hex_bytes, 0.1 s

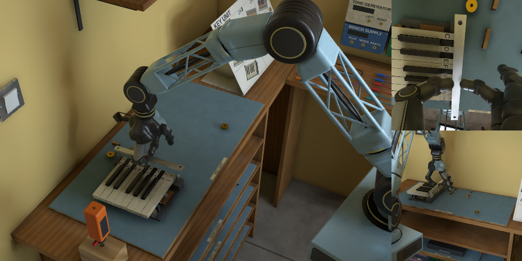R -147 1131 1141, 0 100 1, 38 -1 92, 10, tips 0 -18 158, 30 95 176, 0 16 160, -30 95 176. Camera 1223, 0 67 75, 100 0 0

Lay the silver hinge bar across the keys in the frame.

7FE7F08108007FF821FFF800800800800800800800800800800800800
